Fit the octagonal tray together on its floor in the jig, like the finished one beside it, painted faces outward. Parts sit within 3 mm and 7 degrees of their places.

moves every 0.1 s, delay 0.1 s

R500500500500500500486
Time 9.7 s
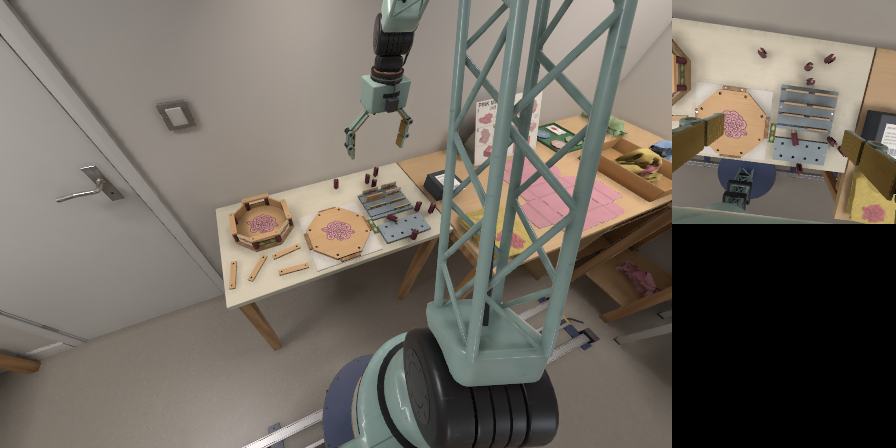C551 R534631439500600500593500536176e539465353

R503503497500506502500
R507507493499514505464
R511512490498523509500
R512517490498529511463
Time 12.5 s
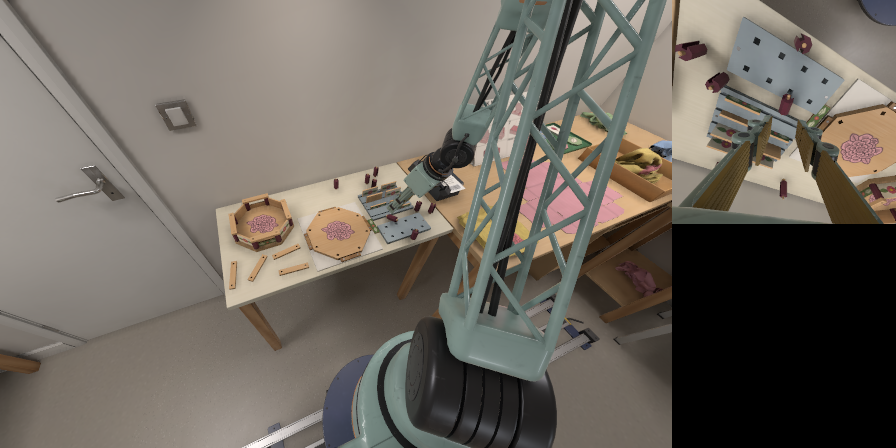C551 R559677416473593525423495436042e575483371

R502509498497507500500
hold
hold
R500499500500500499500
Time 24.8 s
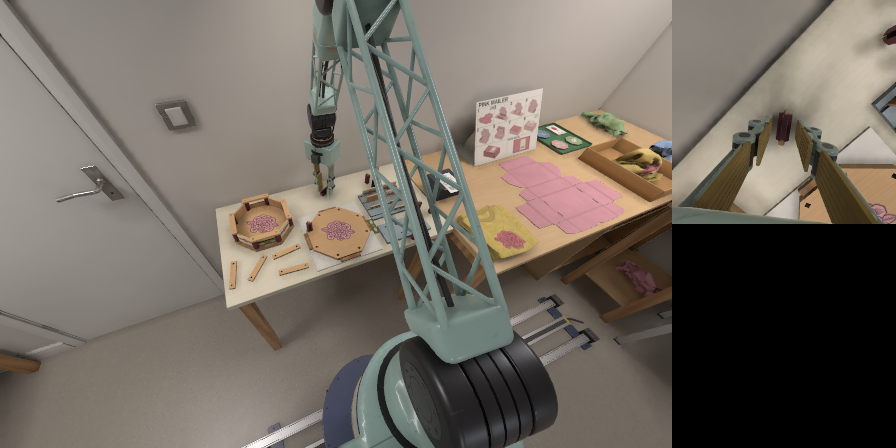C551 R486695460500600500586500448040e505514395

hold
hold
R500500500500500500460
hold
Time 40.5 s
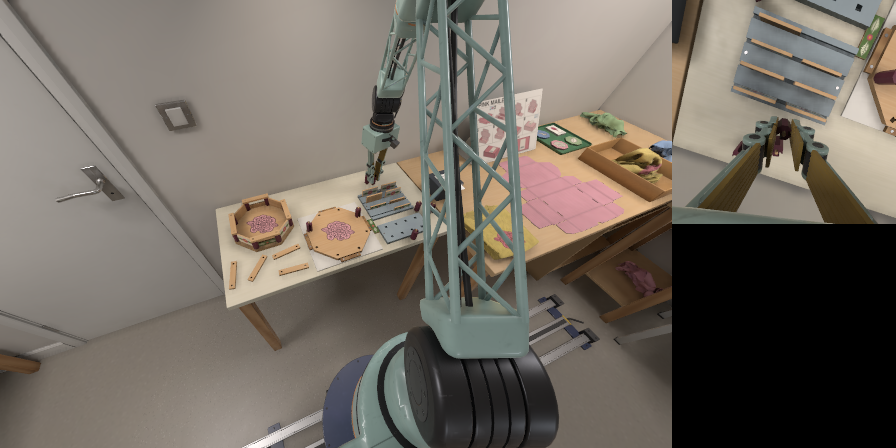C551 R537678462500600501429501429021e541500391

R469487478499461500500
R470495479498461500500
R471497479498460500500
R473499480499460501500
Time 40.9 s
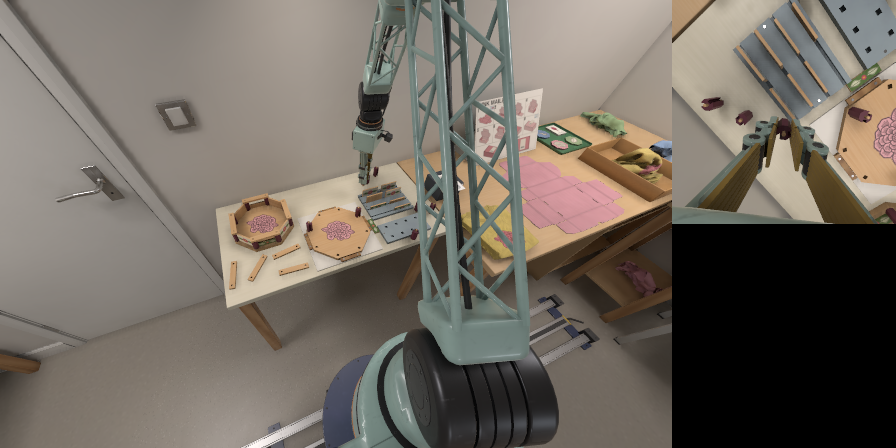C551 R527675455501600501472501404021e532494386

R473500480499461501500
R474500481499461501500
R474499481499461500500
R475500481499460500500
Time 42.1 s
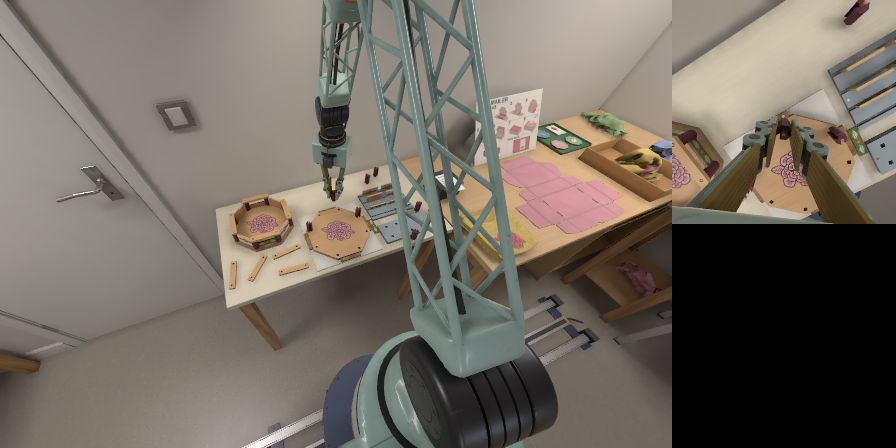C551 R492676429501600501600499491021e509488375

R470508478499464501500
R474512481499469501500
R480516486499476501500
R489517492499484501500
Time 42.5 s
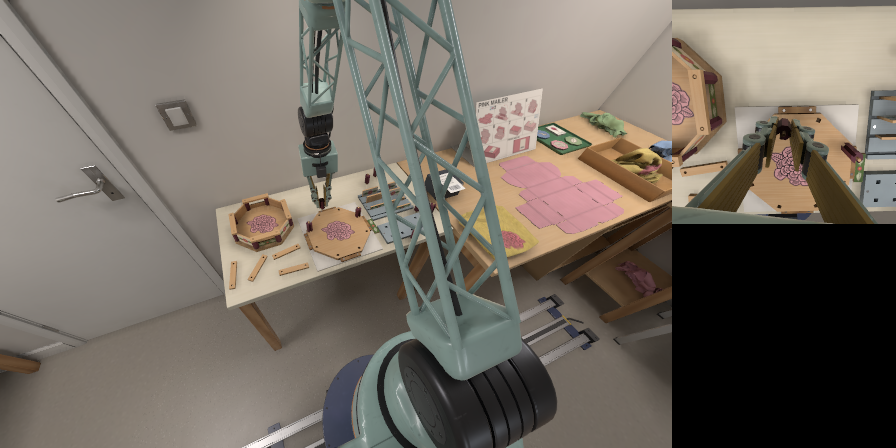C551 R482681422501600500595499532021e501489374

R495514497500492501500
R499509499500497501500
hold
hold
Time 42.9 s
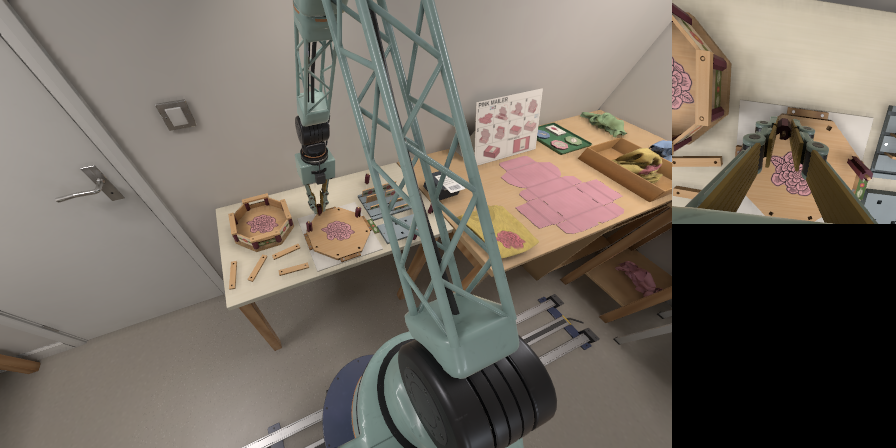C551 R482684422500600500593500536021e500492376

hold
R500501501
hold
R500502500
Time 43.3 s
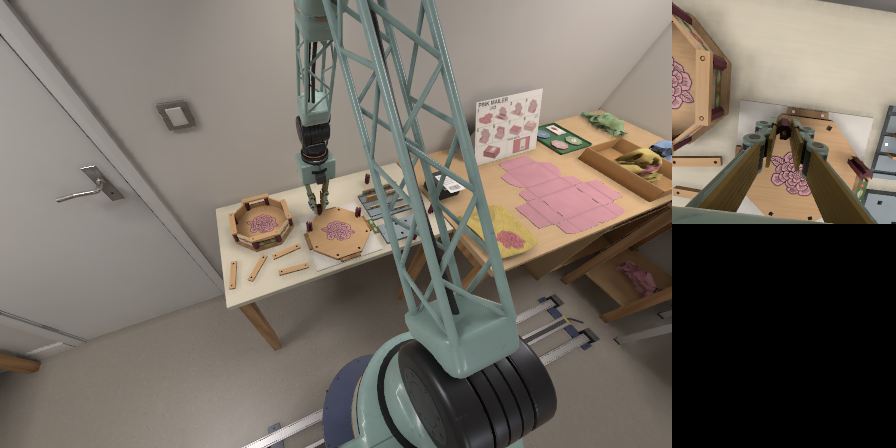C551 R482684422500600500593500536021e500492376

R500503500
R500505500
R500506500
R500506500
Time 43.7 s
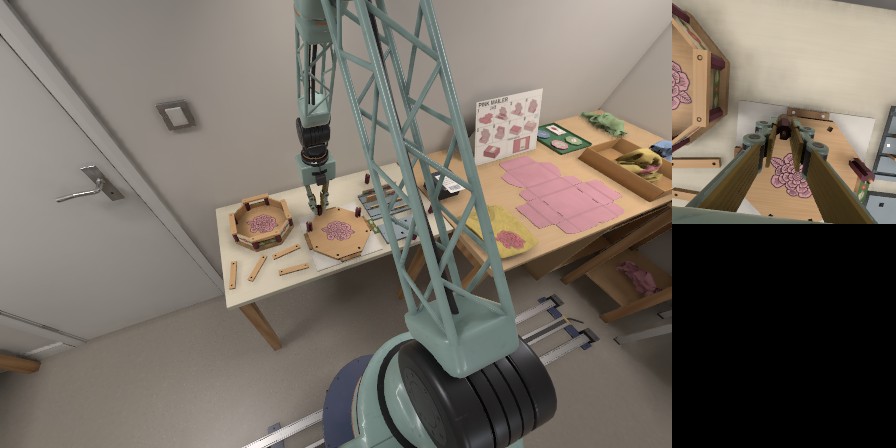C551 R482686422500600500593500536021e499494377

R500506500
hold
hold
hold
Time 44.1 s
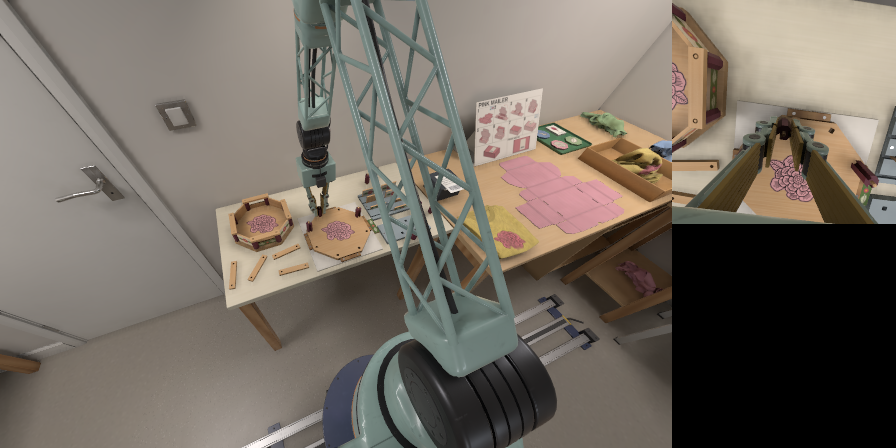C551 R482688422500600500593500536021e499495378

R500500500500500500515
hold
hold
hold
hold
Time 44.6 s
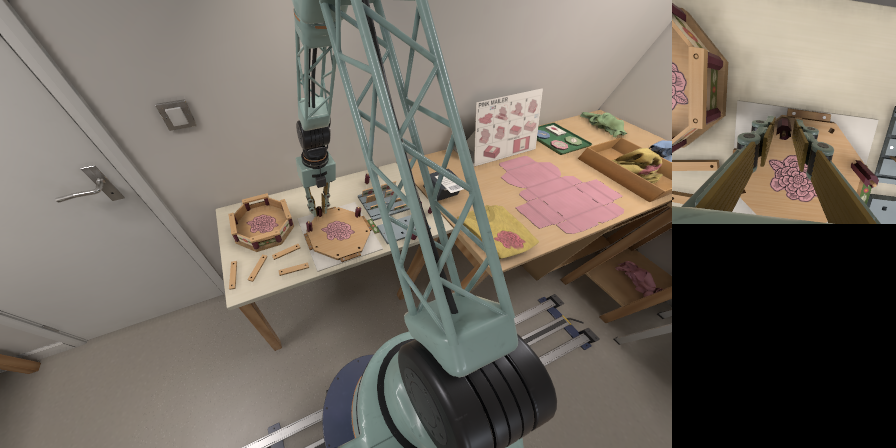C551 R482688422500600500593500536036e499495378

hold
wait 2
R500486500
R502471502
R512462511
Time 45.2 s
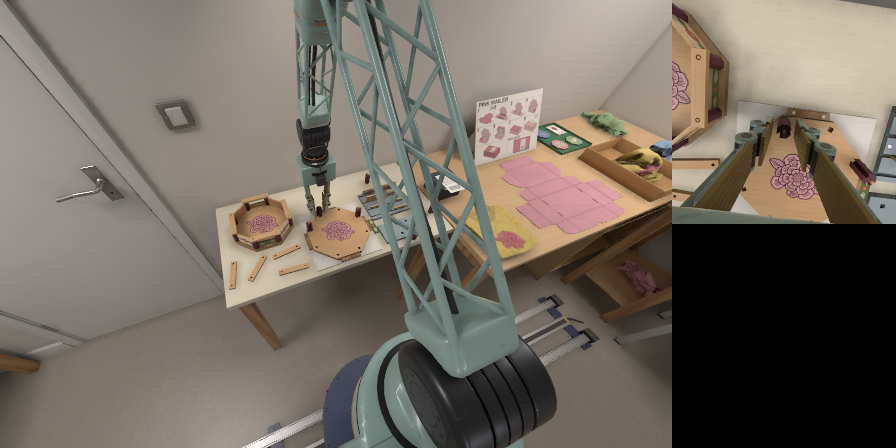C551 R482682422500600500593500536036e500491375

R522466523500500500503
R531477533499500500503
R536486536499499500500
R539495540
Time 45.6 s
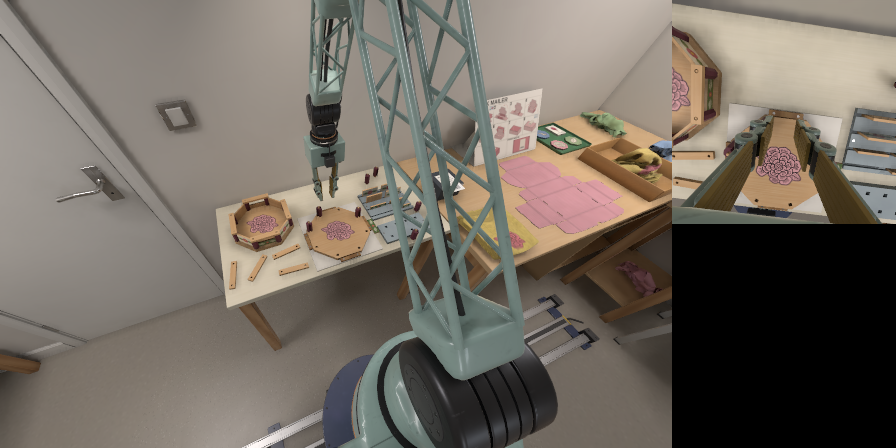C551 R493671433499600500593501537039e511486374

R540498540
R540499540501499499500
R539500540
R539500540501499499500
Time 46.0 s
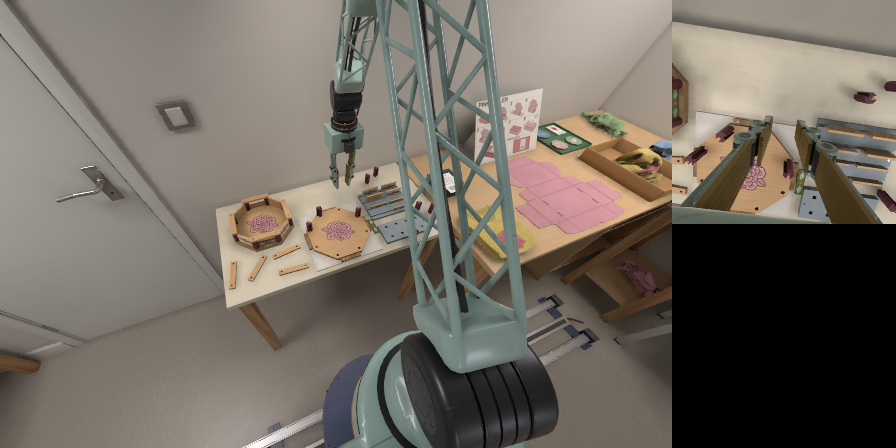C551 R511670452499600499592501538039e522491381

R539500540502499499503
R539501540502499499503
R539499539502499499500
R539501540501499499500
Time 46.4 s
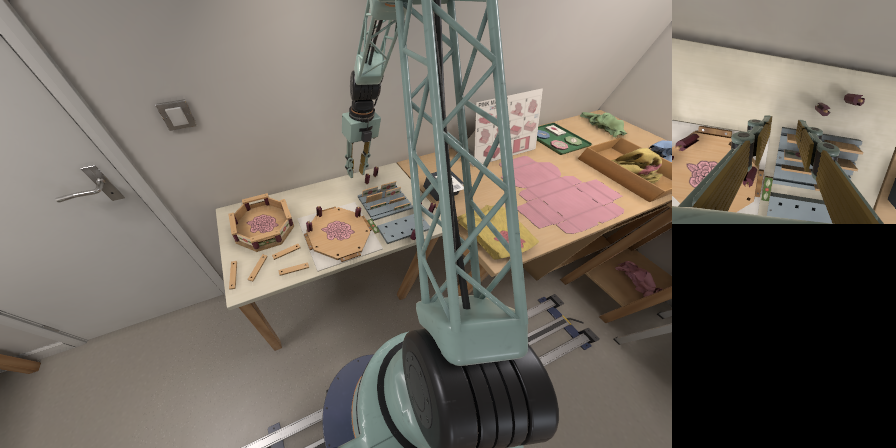C551 R525670466499600499592502539042e533498388

R539501540501499499500
R538503539502499499500
R536505537
R530510531502499499500
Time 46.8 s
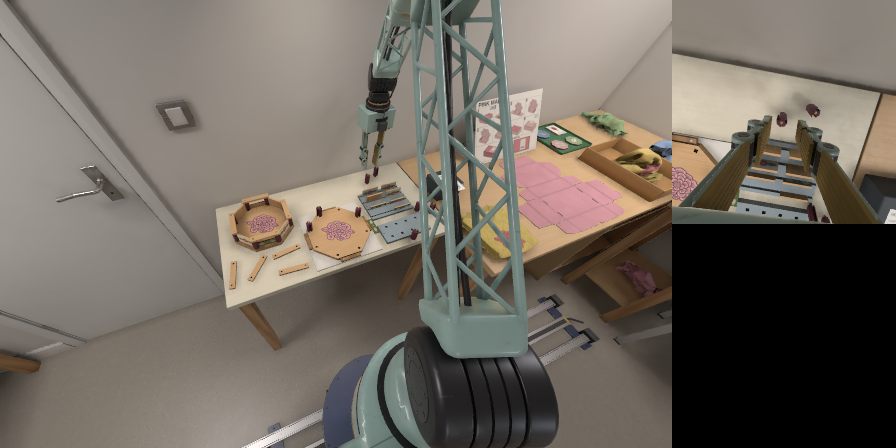C551 R541671482499600498591502541042e542507396

R524514525
R515517516
R508516508
R502510503
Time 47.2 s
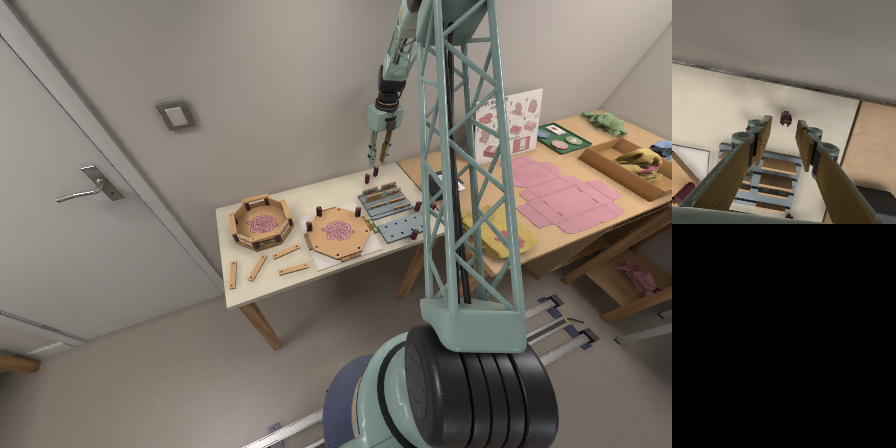C551 R548677489499600499591502541042e547515401

hold
hold
hold
R499511500
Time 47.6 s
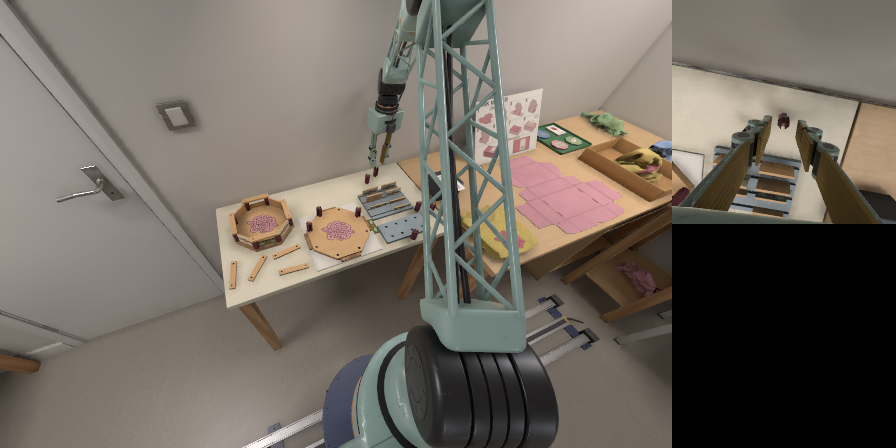C551 R548678489500600500591500541042e546515401

R499521500
R500527500
R500522500
R500515500
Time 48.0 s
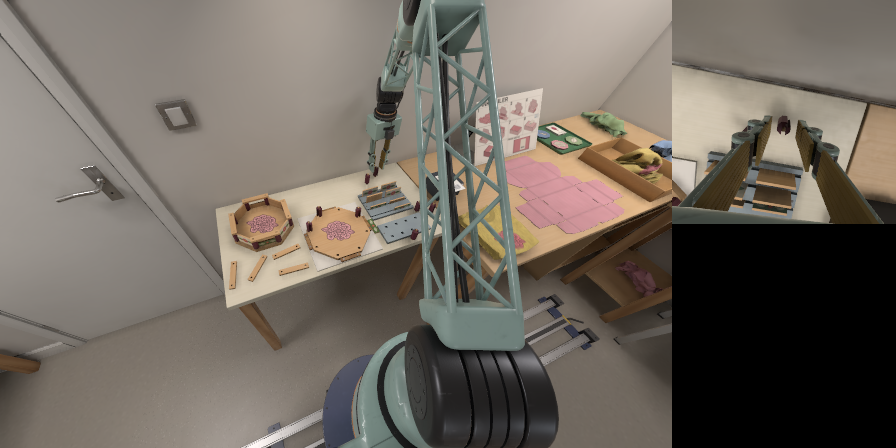C551 R548686489500600500591501541042e546520404

R500513500
R500507500
hold
hold
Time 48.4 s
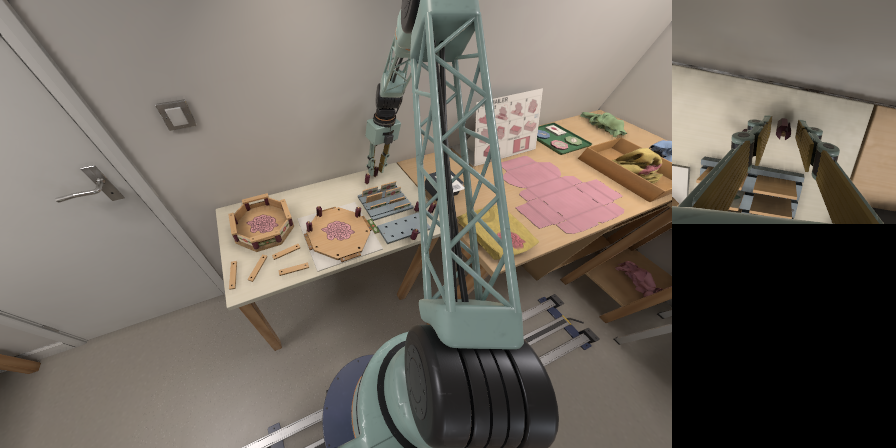C551 R548690489500600500591500541042e546523405

R500499500500499500460
R500500500500499500460
R500500500500500500460
R500500500500500500462
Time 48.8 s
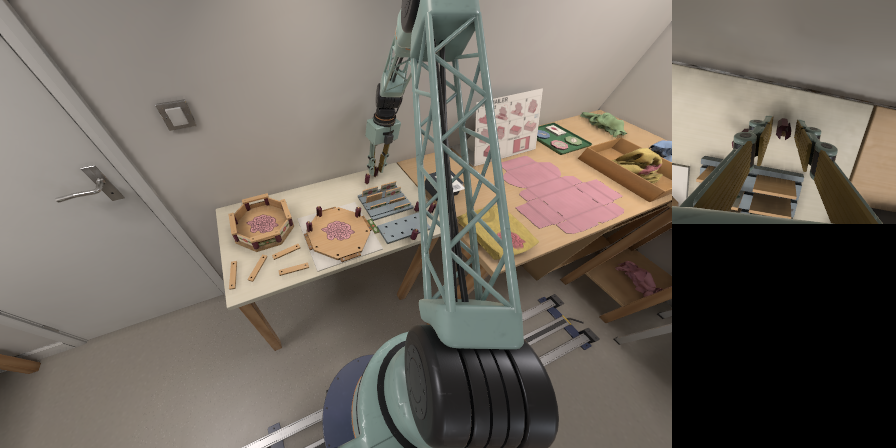C551 R548690489500600500591500542025e546522405

hold
hold
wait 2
R500487499500502500500
R498473498500505500500
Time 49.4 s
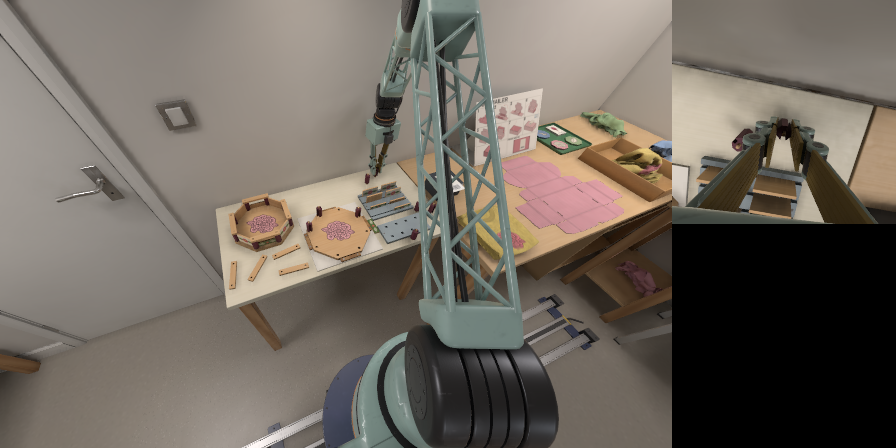C551 R548687489500600500592500540021e546521404

R493459491500512500500
R487458482499518500500
R478464471499524500500
R471474463499528500500
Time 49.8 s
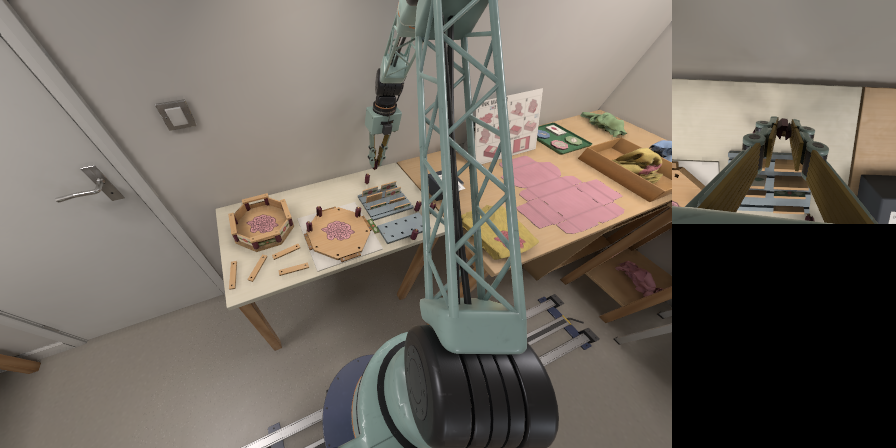C551 R543672483499600502598500519021e543507396

R467487458498531500500
R466494455497532500500
R465499454498533501500
R465501454498534501500
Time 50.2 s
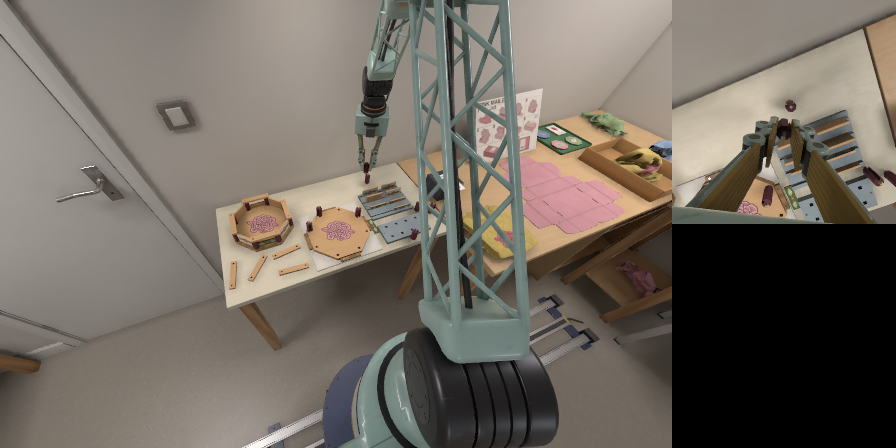C551 R529669465500600502596500473021e534495386

R465500454498535501500
R465501455498534501500
R465503455498533501500
R466505455498531501500
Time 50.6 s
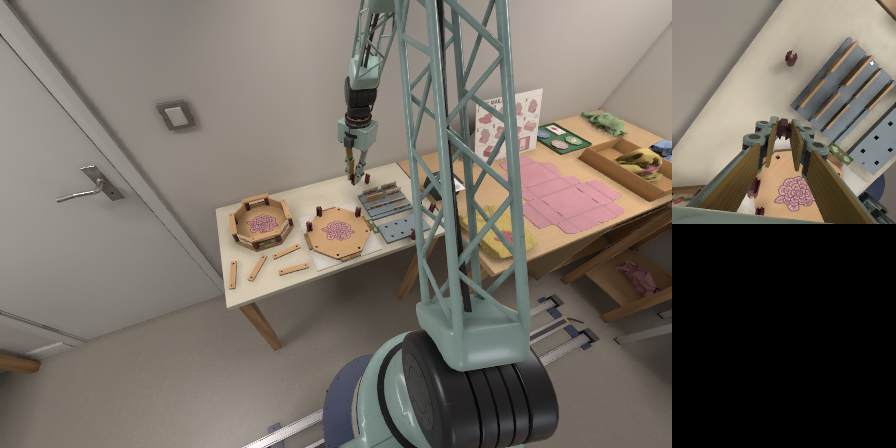C551 R513669444501600502568501427021e525487378

R469512458498528501500
R472520463498525501500
R480527475498520501500
R488529485498514501500
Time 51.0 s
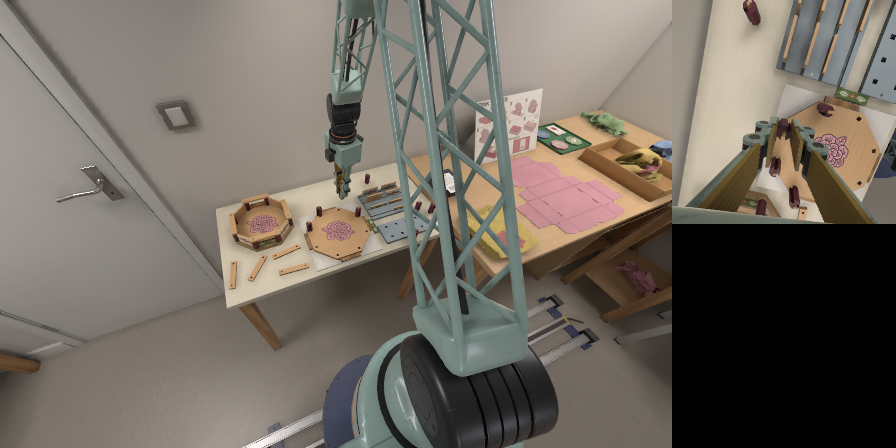C551 R504676431501600501543501410021e516487377

R495525494499508502500
R499518497499504501500
R501508499
hold
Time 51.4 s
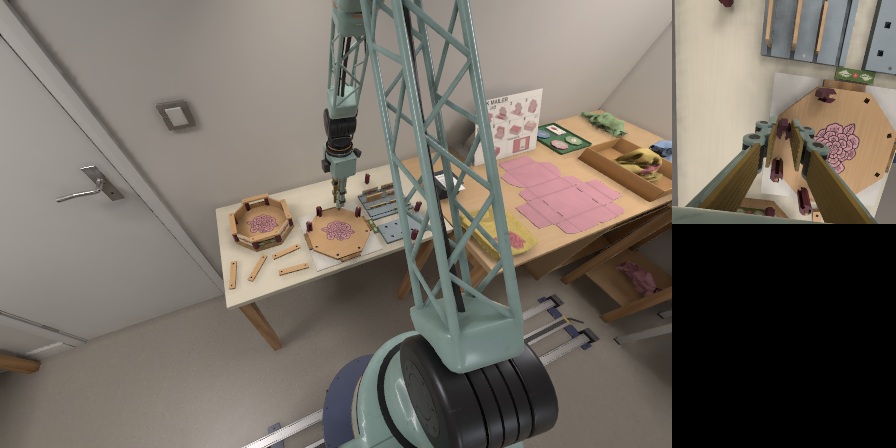C551 R502684430500600500536499407021e514493381

hold
hold
R500501500
R500502500
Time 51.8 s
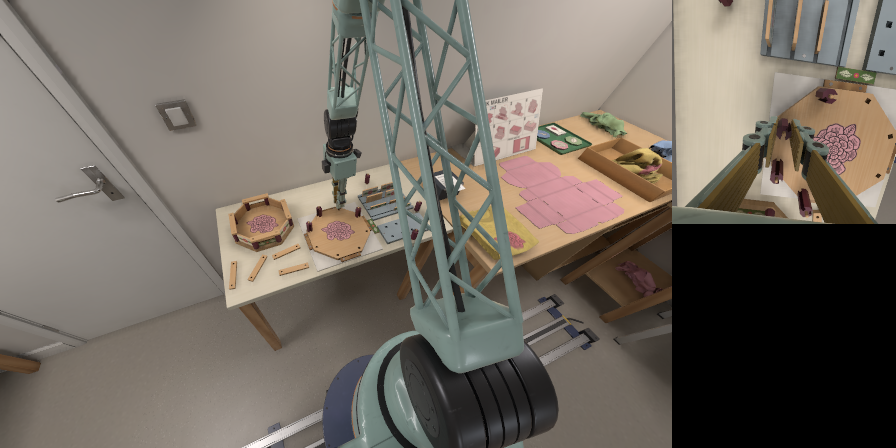C551 R502684430500600500536500407021e514493381

R500503500
R500503500
R500504500
R500506500
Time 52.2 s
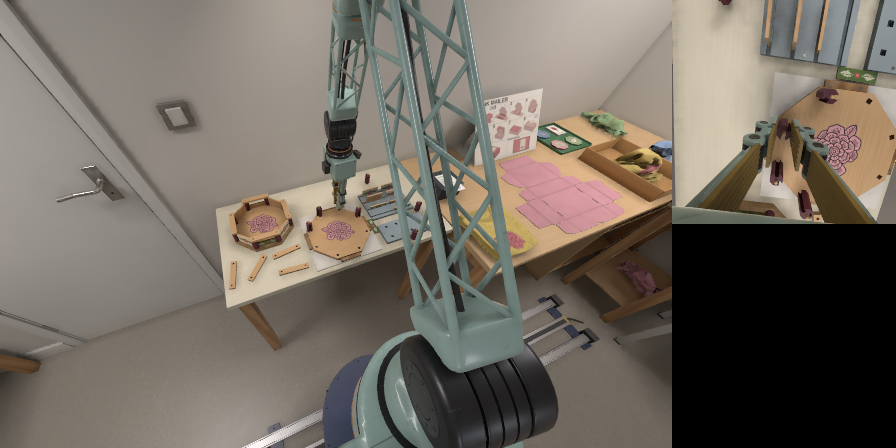C551 R502685430500600500536500407021e514494382

R500507500
R500506500
hold
R500501500
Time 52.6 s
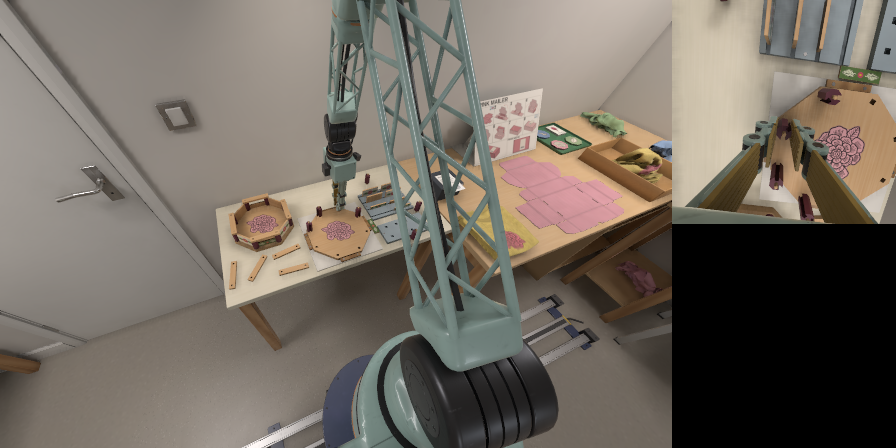C551 R502688430500600500536499407021e514495383

hold
hold
R500500500500500500515
hold
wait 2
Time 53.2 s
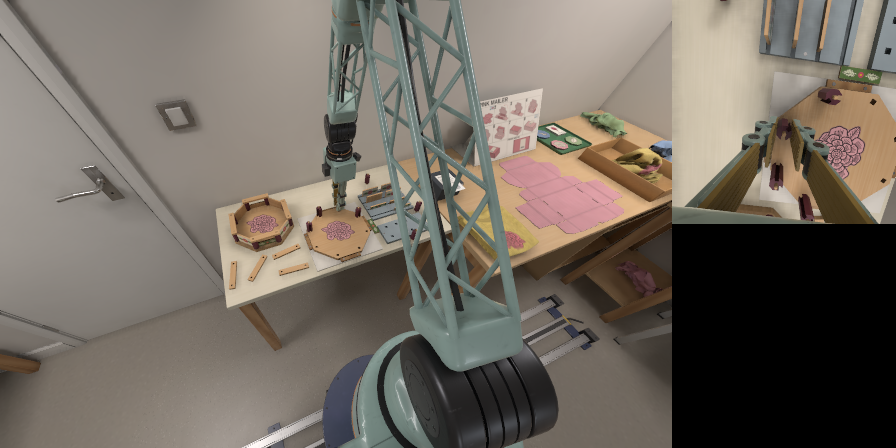C551 R502687430500600500536500407034e514495383

hold
hold
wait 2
R500486500
R502472502
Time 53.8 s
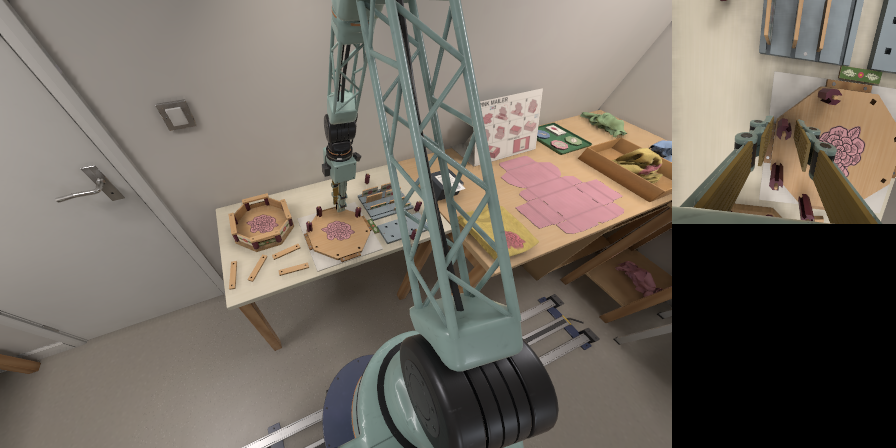C551 R502686429500600500536500407036e514494382

R509463511500503500500
R517467523500507500503
R524477534500511501500
R529485540500514500506
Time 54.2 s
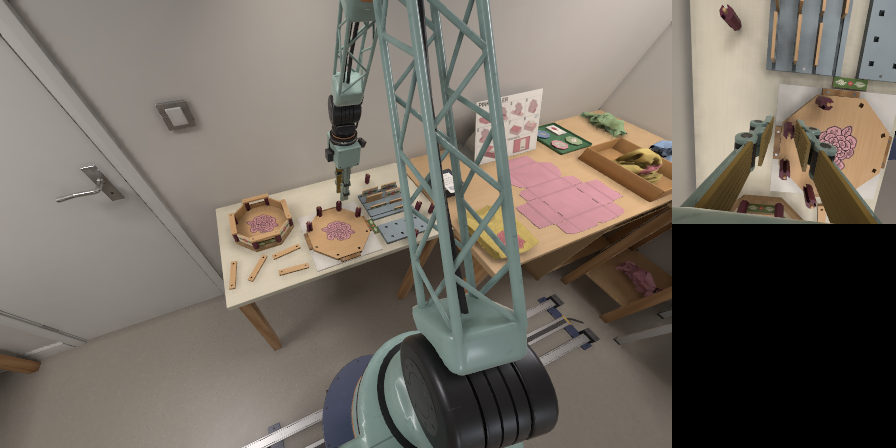C551 R508673438500600500528500404036e520487378

R531496544500515500500
R532500544500516500500
R533500543501516500500
R532501543501516499500
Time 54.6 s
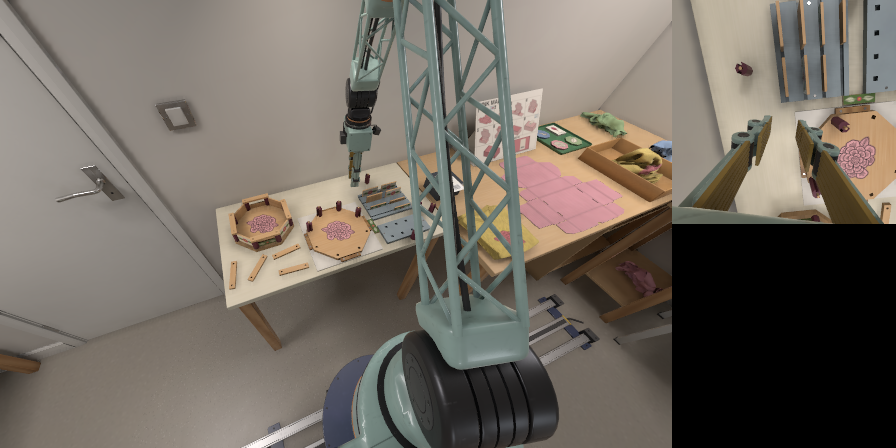C551 R521671455499600499506499400042e530493384

R530503542501515499500
R529506540501513499500
R525509534502510499500
R520512527502508499500
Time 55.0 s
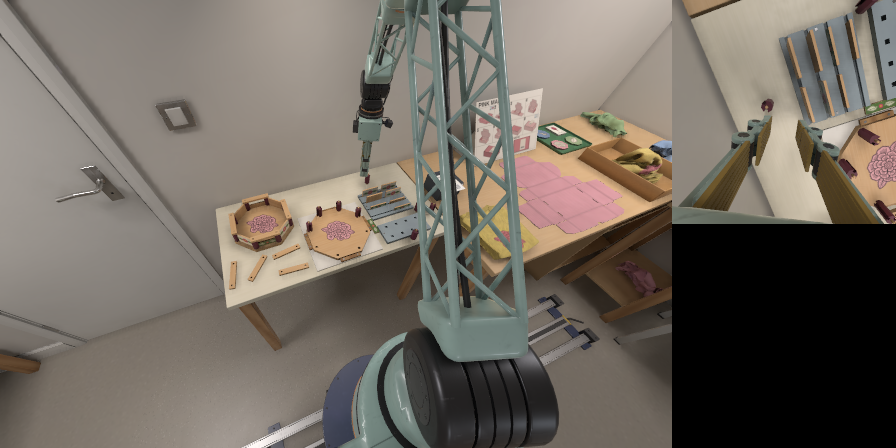C551 R533673471499600498488498401042e537502392

R513514518502506499500
R507515510502504499500
R503509504
hold
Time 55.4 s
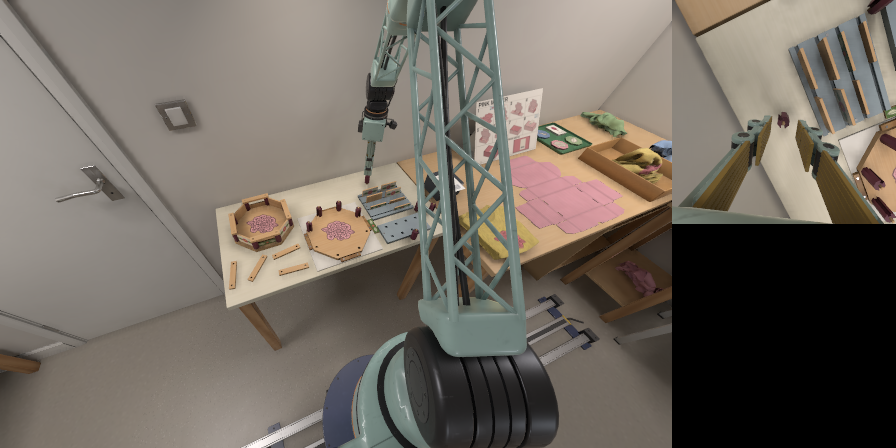C551 R536678476499600499482499402042e539507396

hold
hold
R500511500
R500521500
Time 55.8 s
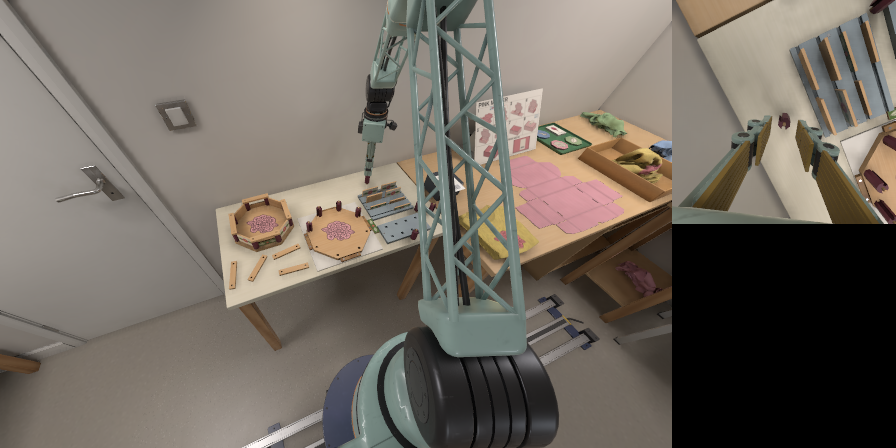C551 R536679476500600500482500402042e539508396

R500527500
R500522500
R500516500
R500512500
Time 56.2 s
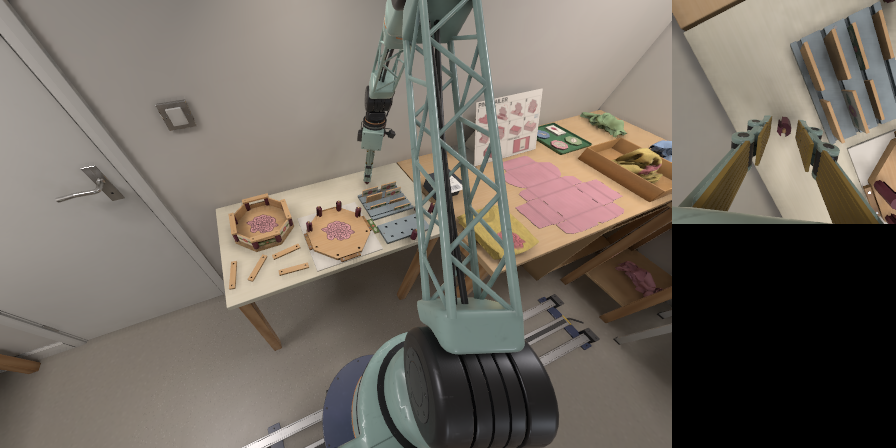C551 R536688476500600500482500402042e539514400

R500505500
R500502500
hold
R500500500500501500460
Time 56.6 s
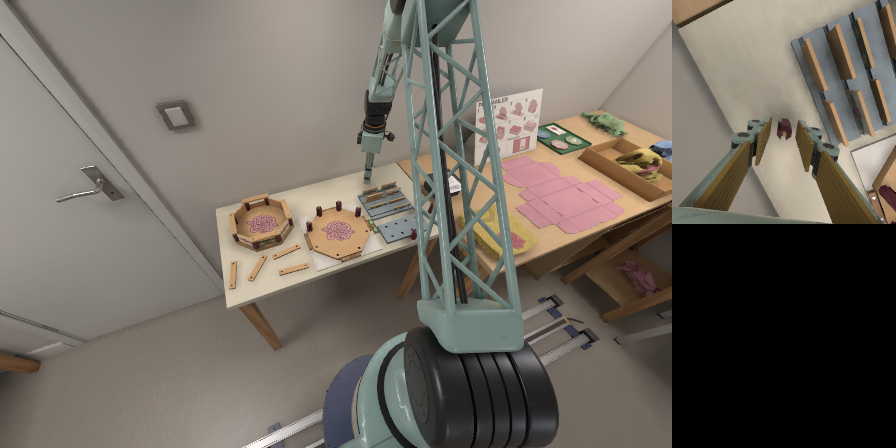C551 R536690476500600500482500402042e539515401

R500500500500501500460
R500500500500500500460
R500500500500500500465
hold
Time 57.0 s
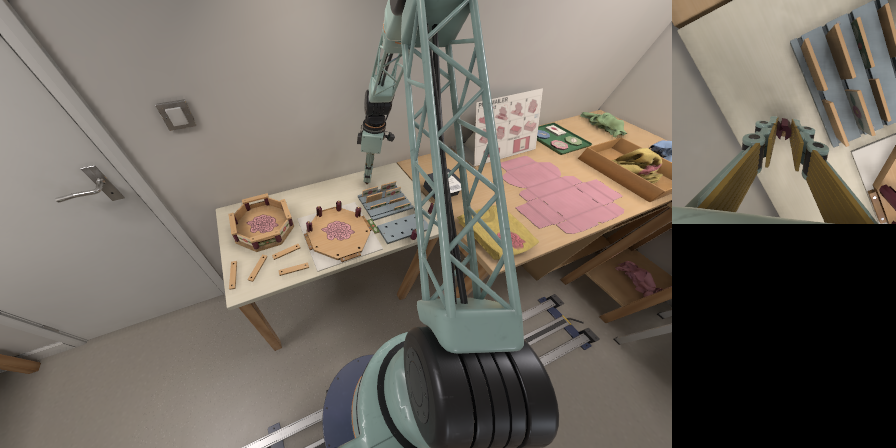C551 R536690476500600500481500402021e539515401

hold
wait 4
R500487498500498500500
R500473494500495500500
R498463479500488500500
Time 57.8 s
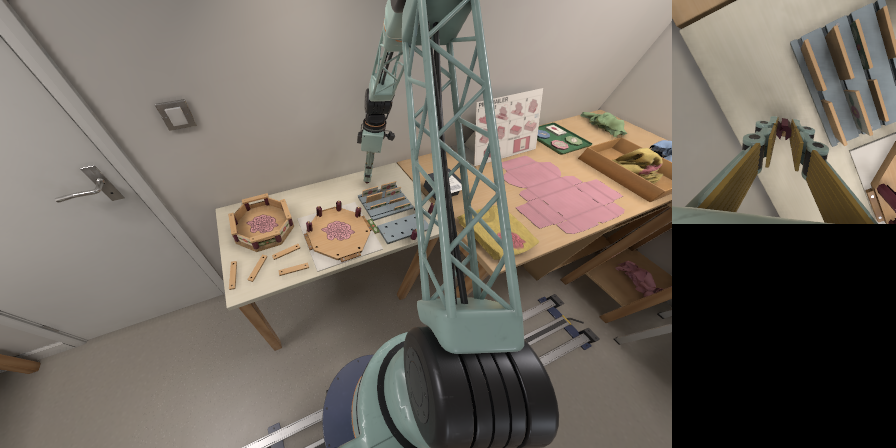C551 R536685475500600500484500401021e539511398

R497468463500482500500
R495478450499476500500
R495487443498473500500
R495496441497470499500
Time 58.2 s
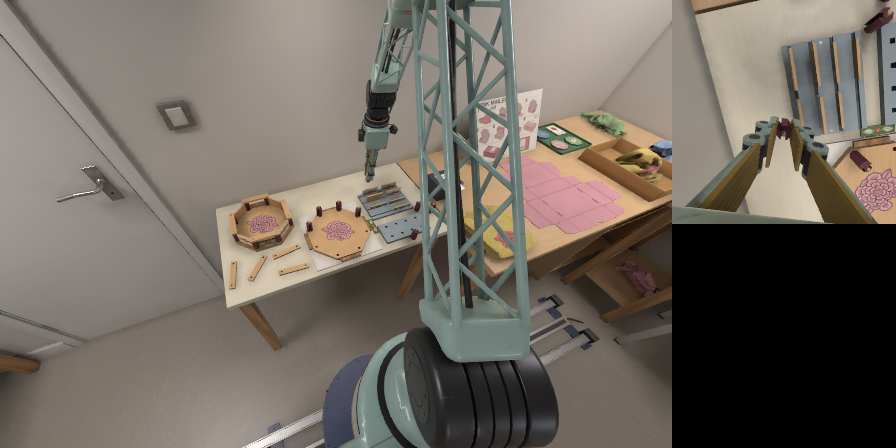C551 R535675454500600503520503402021e538495386

R495499440497469499500
R494500440497468500500
R494501439497468500500
R495500440497469500500
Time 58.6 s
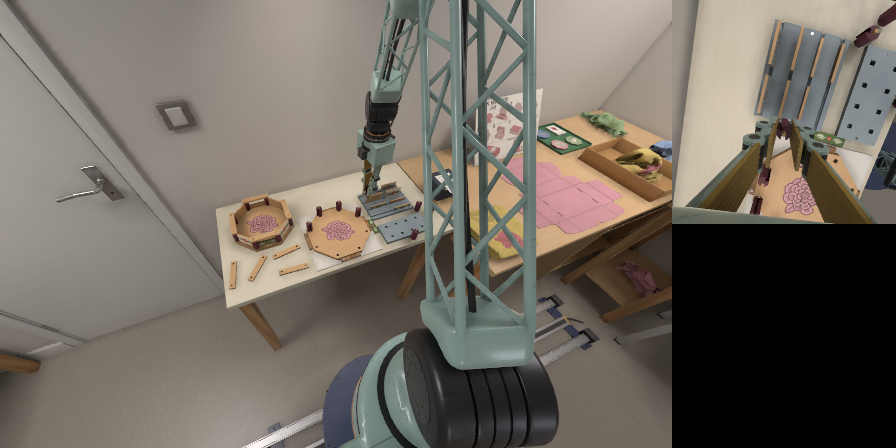C551 R532675433500600502557502418021e536485377

R495501441498470500500
R495504442498472500500
R495508446497475500500
R496514455497481499500
